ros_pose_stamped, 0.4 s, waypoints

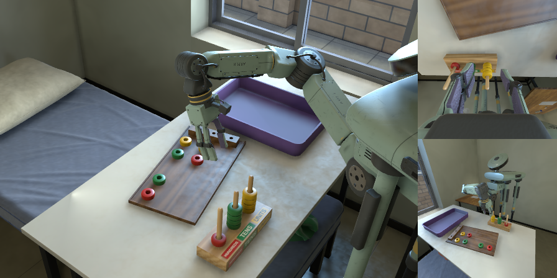R 525 300 208, -32 -14 -94, 40 -92 0, 55. Base. Camera -376 884 1065, 67 -42 -61, -51 -86 2
pose: {position: {x: 0.5249, y: 0.3004, z: 0.2077}, orientation: {x: 0.963, y: 0.202, z: -0.172, w: 0.036}}
gripper: {position: 0.0549}
base: {forward: 0.0000, left: 0.0000, turn_left: 0.000}

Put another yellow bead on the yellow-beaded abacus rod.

pose: {position: {x: 0.5319, y: 0.3026, z: 0.2107}, orientation: {x: 0.964, y: 0.202, z: -0.169, w: 0.037}}
base: {forward: 0.0000, left: -0.0001, turn_left: 0.000}
